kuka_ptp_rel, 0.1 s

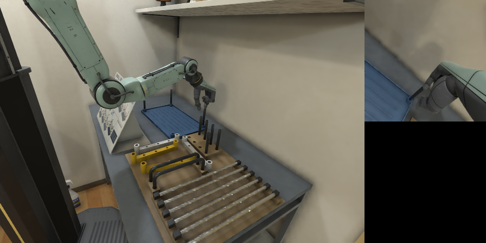R joints -28 13 93 3 -66 -3, 600 307 151, 5 4 -100, 86 51 7, 13, tips 19 34 149, 20 79 150, 8 52 90, -14 49 80. Torso joints 741. Base. Camera 365 -568 524, 13 88 -46, 99 -12 5

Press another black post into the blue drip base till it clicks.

PTP_REL {A1 -0.01, A2 -0.05, A3 -0.18, A4 0.00, A5 0.23, A6 0.00}
GRIP(14.5)
SET_index({index_x -0.4, index_y 1.0, index_z -0.2})
